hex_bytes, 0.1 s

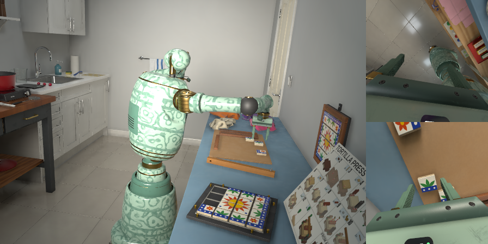R 489 510 1638, -1 100 0, -97 -1 23, 66. L -5 403 2128, 0 100 0, 44 0 -90, 110. Base. Camera 569, 2 26 96, 100 -7 0

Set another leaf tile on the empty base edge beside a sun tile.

7CB7F98128047F97F666B800800800800800800000800800800
